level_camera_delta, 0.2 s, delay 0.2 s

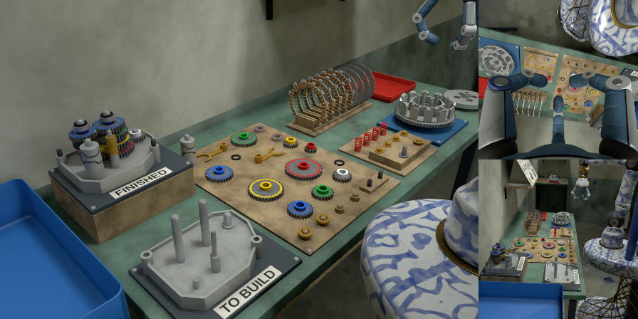R 384 230 778, 0 100 1, -90 1 -44, 37, tips 0 -27 133, 23 14 133, -23 14 133. Base. Camera 528, -1 51 86, 100 3 0

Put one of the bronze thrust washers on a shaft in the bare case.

R429545458500480500501t500500500i500500500m500500500 B500500500
